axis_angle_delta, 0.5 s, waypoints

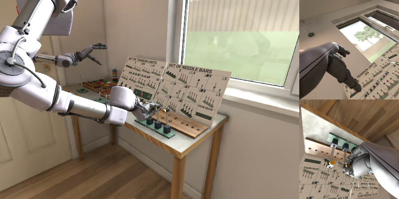R 353 -317 127, 96 26 0, -10 35 -93, 8, tips 15 35 124, 21 59 125, 5 58 124, -11 40 61, -27 38 55. L 288 257 298, 92 -15 -37, -34 20 -92, 96, tips 15 12 123, 26 -105 124, 5 -106 125, -16 -106 122, -40 -102 103. Base. Camera -16 -919 434, 46 81 -35, 87 -49 1

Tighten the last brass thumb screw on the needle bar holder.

right position: 0.0 0.2 -0.3; rotation: 0.96 0.27 0.00 48.9; gripper: 0.0; thumb: 0.1 0.9 -0.3; index: 0.0 -0.4 -0.1; middle: 0.0 -0.4 -0.2; ring: 0.0 0.1 -0.5; little: 0.0 0.1 -0.3
left position: 0.0 0.0 0.0; rotation: -0.12 0.98 0.13 0.1; thumb: 0.0 0.0 0.0; index: 0.0 0.0 0.0; middle: 0.0 0.0 0.0
